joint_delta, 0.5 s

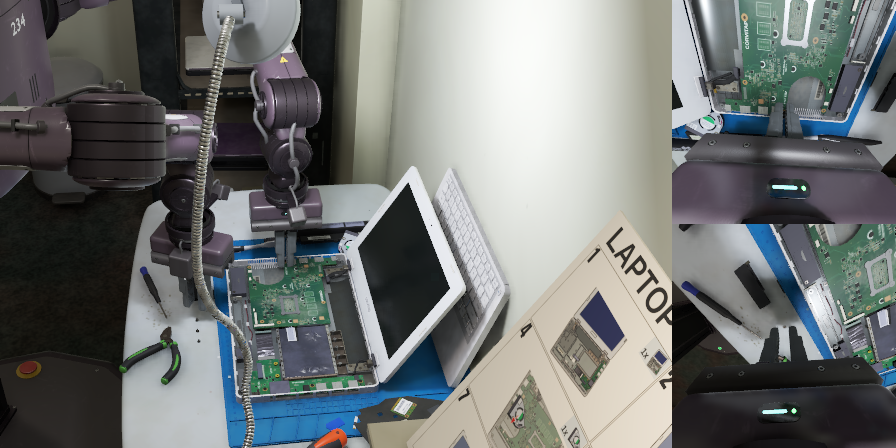R joints 97 -1 -119 103 -60 1 107, 340 44 41, 0 1 -100, 100 -9 0, 14. L joints 91 42 -117 103 -64 -5 80, 440 193 26, 0 0 -100, -94 -35 0, 4. Torso joints 556. Base. Camera 718 -893 916, -14 79 -59, 98 21 4

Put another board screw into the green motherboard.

L499499500499500499500508 B500500500
